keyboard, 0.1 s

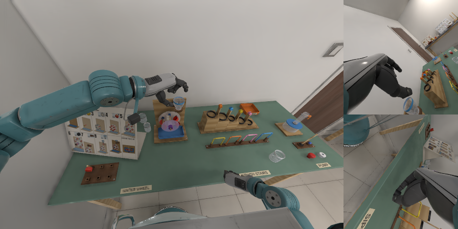R 294 615 184, 30 75 59, -95 20 23, 7, tips 16 30 124, 16 60 125, 6 45 65. L 22 249 328, 50 79 35, -71 60 -37, 37, tips 15 -11 125, 15 -83 126, 7 -44 74. Base. Head -6 46. Camera 1445, 0 72 69, 100 0 0

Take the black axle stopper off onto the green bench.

R> a17 w10 i4 q1 l1 x7 L> x1
